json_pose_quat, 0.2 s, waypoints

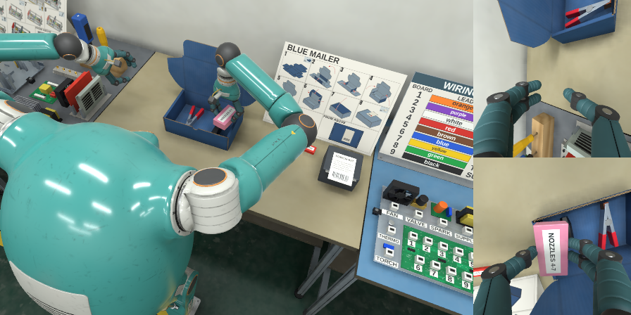R 479 -92 931, -1 -1 -100, 22 98 -1, 43, tips 0 -30 145, 12 30 146, -12 30 146. L 483 277 986, 62 -25 -74, -77 0 -64, 34, tips 0 26 145, 12 -25 147, -12 -25 146. Base. Camera -243 -363 1734, 57 17 -80, 36 -93 5
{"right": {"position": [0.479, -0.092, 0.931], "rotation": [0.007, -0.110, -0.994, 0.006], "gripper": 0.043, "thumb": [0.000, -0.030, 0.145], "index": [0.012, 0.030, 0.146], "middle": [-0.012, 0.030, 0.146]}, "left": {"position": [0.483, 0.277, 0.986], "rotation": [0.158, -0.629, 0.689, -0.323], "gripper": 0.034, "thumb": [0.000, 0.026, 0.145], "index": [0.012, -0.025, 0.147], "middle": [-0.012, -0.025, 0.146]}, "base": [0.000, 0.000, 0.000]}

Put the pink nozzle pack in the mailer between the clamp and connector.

{"right": {"position": [0.503, -0.047, 0.931], "rotation": [0.004, -0.053, -0.999, 0.003], "gripper": 0.028, "thumb": [0.000, -0.014, 0.140], "index": [0.012, 0.017, 0.143], "middle": [-0.012, 0.017, 0.143]}, "left": {"position": [0.483, 0.277, 0.985], "rotation": [0.158, -0.628, 0.690, -0.325]}}
